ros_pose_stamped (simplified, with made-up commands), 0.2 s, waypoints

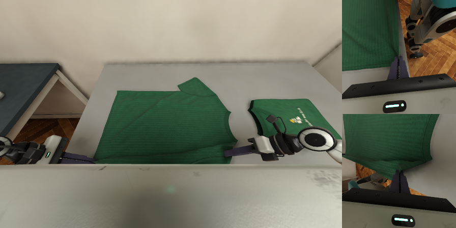R 256 -250 836, 3 56 -83, 3 -83 -56, 3. L 221 336 831, 1 -50 -86, -100 -2 0, 4. Base. Head 0 58. Camera 139 0 1350, 53 0 -85, 0 -100 0
right_pose: {position: {x: 0.2556, y: -0.2504, z: 0.8359}, orientation: {x: -0.956, y: -0.010, z: -0.018, w: 0.291}}
right_gripper: {position: 0.0026}
left_pose: {position: {x: 0.2210, y: 0.3355, z: 0.8307}, orientation: {x: 0.690, y: -0.675, z: 0.185, w: 0.183}}
left_gripper: {position: 0.0036}
base: {forward: 0.0000, left: 0.0000, turn_left: 0.000}
head: {pan: 0.000, tilt: 1.014}

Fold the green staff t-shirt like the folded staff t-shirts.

right_pose: {position: {x: 0.2557, y: -0.2503, z: 0.8362}, orientation: {x: -0.956, y: -0.010, z: -0.018, w: 0.291}}
right_gripper: {position: 0.0004}
left_pose: {position: {x: 0.2209, y: 0.3357, z: 0.8307}, orientation: {x: 0.690, y: -0.675, z: 0.185, w: 0.183}}
left_gripper: {position: 0.0023}
